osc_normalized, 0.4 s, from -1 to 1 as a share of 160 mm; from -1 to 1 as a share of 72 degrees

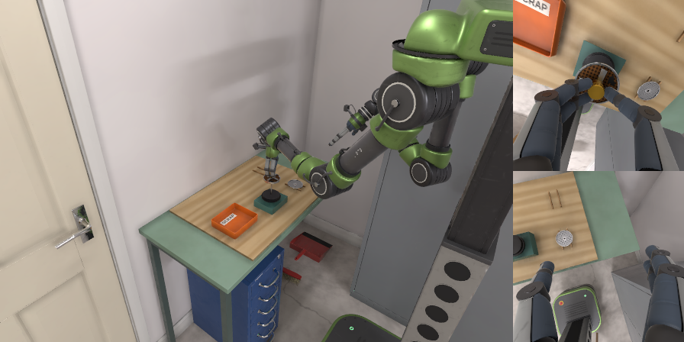R 443 -342 1134, 50 -17 -85, -20 -98 8, 126, tips 0 -75 146, 12 74 147, -12 74 147. L 609 -48 1029, -1 1 -100, 31 -95 -1, 16, tips 0 16 145, 12 -17 147, -12 -17 146. Base. Camera -57 962 1795, 50 -68 -53, -80 -60 2

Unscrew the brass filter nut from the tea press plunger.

[0.000, -0.002, -0.001, 0.000, 0.000, 0.000, -1.00, 0.000, 0.000, 0.000, 0.000, 0.000, 0.000, 0.000, 0.000, 0.000, 0.007, -0.001, 0.001, -0.001, -0.001, 0.338, 0.98, 0.000, 0.000, 0.000, 0.000, 0.000, 0.000, 0.000, 0.000, 0.000, 0.000, 0.000, 0.000]
